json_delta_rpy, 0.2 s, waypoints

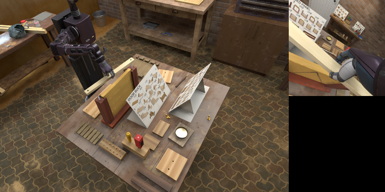R 616 -283 392, -6 8 -100, 98 -20 -8, 28, tips 13 19 104, 19 60 105, 6 60 105, -8 33 49, -16 30 49. Base. Camera 1368 -863 1232, -41 49 -77, 82 56 -8

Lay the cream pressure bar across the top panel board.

{"arm": {"position": {"x": 5.5, "y": 19.4, "z": -9.8}, "rotation": {"roll": -3.1, "pitch": -2.5, "yaw": 8.9}, "grip": 0.17, "thumb": {"thumb_x": 2.6, "thumb_y": 27.9, "thumb_z": -10.2}, "index": {"index_x": -1.5, "index_y": -15.5, "index_z": -4.1}, "middle": {"middle_x": -0.8, "middle_y": -14.3, "middle_z": -5.1}, "ring": {"ring_x": -0.1, "ring_y": 0.0, "ring_z": -0.5}, "little": {"little_x": 0.4, "little_y": -0.1, "little_z": -0.4}}, "base": {"forward": 0.0, "left": -0.1, "turn_left": 0.0}}
